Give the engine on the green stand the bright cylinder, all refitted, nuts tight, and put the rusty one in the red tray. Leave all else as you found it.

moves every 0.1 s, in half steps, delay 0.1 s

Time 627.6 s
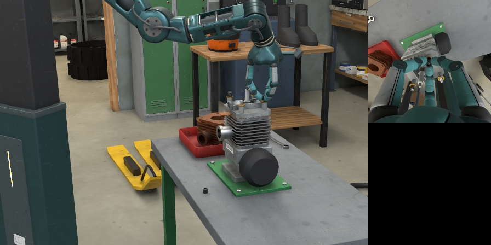C517 R553598633499600500435499424009t500485652i510506652m489506652e477547631

R501498502499596498500t500501499i499500498m501499498
R501498502499520498500t500496500i505503500m495503500
R501498502499436498500t500496501i506503501m494503501
R502500499500398500500i505503501m495503501
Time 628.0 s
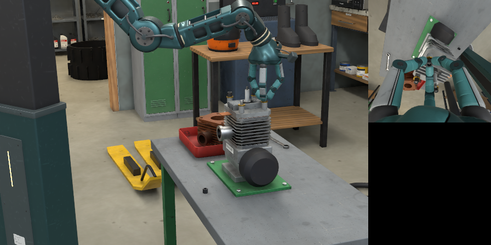C517 R552598633499600500405499469012t500484652i512507652m489507652e472552635

R502500496500392500500t500502500i498499500m502499500
R502500496502392499500t500505500i496498500m504497500
R500498500502400499500t500505500i495497500
R501498502502438499500t500501500i496497500m504498500
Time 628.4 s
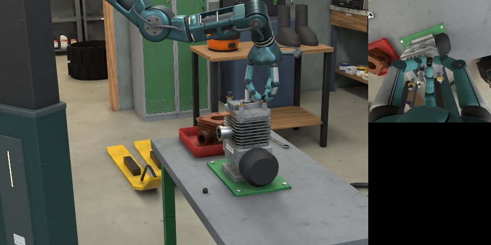C517 R553598633500600500456500410015t500484652i514508653m487508652e480543630

R501498502500484500500t500499500i498499500m505497500
R500500500498542501500t500504499i496498498m504498498
R500502500498588501500t500509496i490495494m510494494
R498500501499606498500t500513494i485492491m515492490
